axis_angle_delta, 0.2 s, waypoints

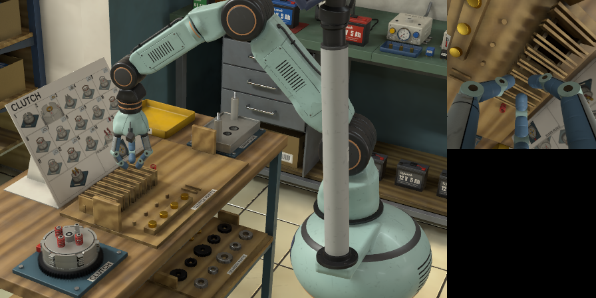R 526 91 123, 0 1 -100, 100 7 0, 23, tips 0 -19 147, 17 10 146, -17 10 146. Base. Camera -476 1502 1049, 41 -79 -46, -88 -47 3

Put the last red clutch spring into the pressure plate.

position: 1.0 -4.9 -0.9; rotation: -0.14 -0.09 -0.99 3.0; gripper: 2.2; thumb: 0.0 0.0 0.0; index: 0.0 0.0 0.0; middle: 0.0 0.0 0.0
base: 0.0 0.0 0.0
